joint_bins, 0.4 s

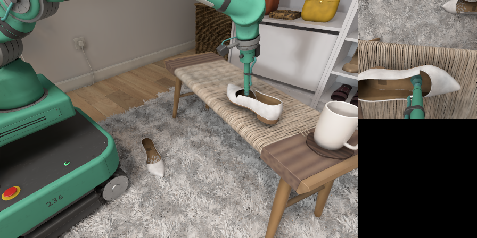R joints 44 55 3 55 -12 67 -59, 629 -523 416, 19 -7 -98, 12 99 -4, 0. Torso joints 84. Camera 11 -814 805, 57 59 -58, 71 -71 -2

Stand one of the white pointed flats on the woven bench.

128 128 128 128 128 127 130 0 128
